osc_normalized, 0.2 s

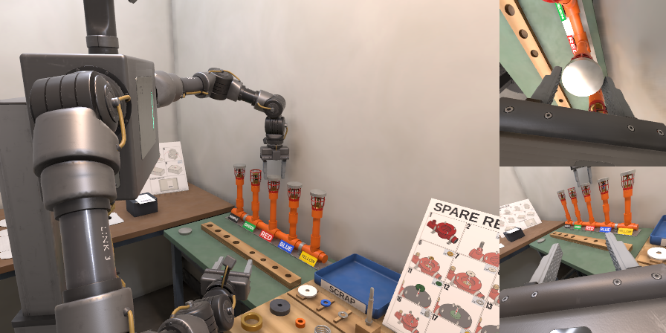R 333 -3 185, 31 95 0, 95 -31 0, 66. L 537 532 265, 0 0 -100, 100 0 0, 62. Base. Camera 268 -837 668, 12 96 -25, 99 -12 1

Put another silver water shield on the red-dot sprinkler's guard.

[0.000, 0.000, 0.000, 0.000, 0.000, 0.000, -0.21, 0.000, 0.000, 0.000, 0.000, 0.000, 0.000, -0.32, 0.000, 0.000, 0.000]
